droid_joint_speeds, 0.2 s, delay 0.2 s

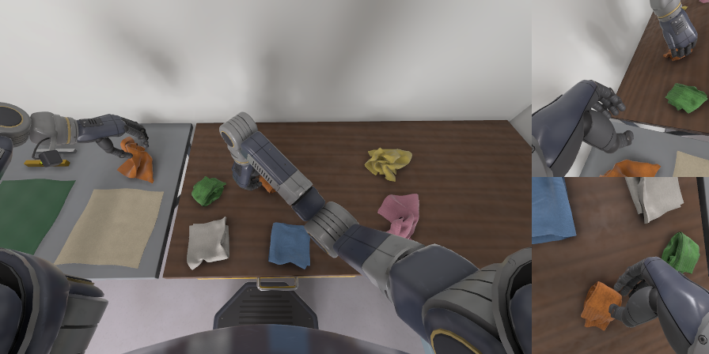R joints -23 43 -24 66 13 -106 -82, 476 15 877, 39 -53 -76, -44 61 -65, 23, tips 15 28 124, 21 66 125, 4 65 125, -12 66 122, -28 68 110. L joints 81 71 -81 79 113 -67 -63, 496 364 1000, 15 -19 -97, -61 76 -24, 36, tips 15 -21 124, 21 -72 125, 4 -72 125, -12 -72 122, -28 -74 109. Torso joints 623. Base. Head 0 57. Camera 103 2 1470, 54 0 -84, 0 -100 0

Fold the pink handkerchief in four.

[0.13, 0.02, 0.32, 0.11, 0.33, -0.08, 0.05, 0.76, 0.000, 0.000, 0.000, 0.000, 0.000, 0.000, 0.000, 0.000, 0.000, 0.000, 0.000, 0.000, 0.000, 0.000, 0.000, 0.00, 0.00, 0.00, 0.00, 0.00, 0.00, 0.00, 0.63, 0.000, 0.000, 0.000, 0.000, 0.000, 0.000, 0.000, 0.000, 0.000, 0.000, 0.000, 0.000, 0.000, 0.000, 0.000, 0.000, 0.000, 0.000, 0.00, 0.00, 0.00]
